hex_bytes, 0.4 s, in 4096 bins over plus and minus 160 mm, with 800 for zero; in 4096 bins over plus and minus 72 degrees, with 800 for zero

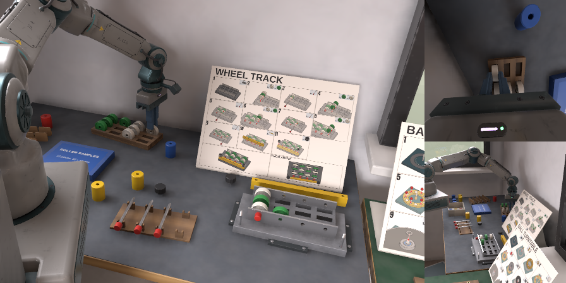R -152 597 1133, 0 100 0, -41 0 -91, 13. Base. Camera 648, 3 50 87, 100 -7 0

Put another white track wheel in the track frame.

81880E6AB8008007F9F1C800800800
